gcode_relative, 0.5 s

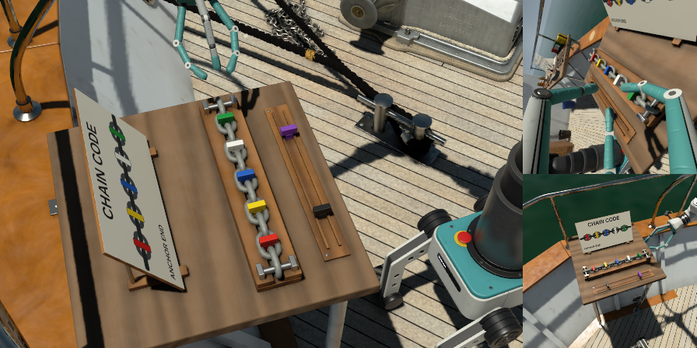R 628 -272 968, 4 86 -50, -9 -50 -86, 43, tips 0 -28 199, 24 13 199, -25 14 199. Base. Camera 882 696 1928, -20 -58 -79, -94 35 -1

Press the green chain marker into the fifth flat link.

G91 G1 X0.1 Y-3.7 Z5.4 A0.0 B0.0 C0.0 S43.5
M100 (index) -0.2 1.4 1.0
